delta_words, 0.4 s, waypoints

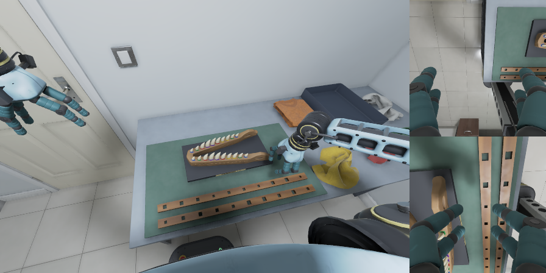R 290 543 286, -7 100 -1, 16 0 -99, 40, tips 18 -28 131, 19 28 131, -19 28 131, -19 -28 131. L -381 281 269, 0 100 0, 98 0 21, 112, tips 19 66 131, 19 -66 131, -19 -66 131, -19 66 131. Base. Head -12 52. Camera 711, 0 79 61, 100 0 0

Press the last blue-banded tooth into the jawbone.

R right 29 up 1 near 5 tipaway 0 open 1t500500500i500500500m500500500r500500500 L away 1 tipaway 0 B500500500
